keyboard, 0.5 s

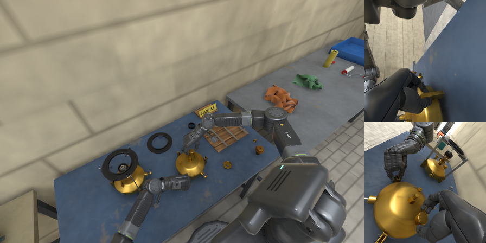R 9 843 540, 0 100 0, -93 0 -36, 34, tips 15 22 124, 24 72 126, 7 72 125, -10 40 66, -22 39 60. L -27 891 388, 25 71 66, -95 6 29, 0, tips 15 -37 125, 16 -58 125, 6 -45 63, -10 -42 56, -22 -42 51. Base. Camera 939, -4 74 67, 100 5 0

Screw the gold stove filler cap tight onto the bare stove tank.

R> d1 f1 x8 thumb 0 4 0 index 0 -5 0 middle 0 -5 0
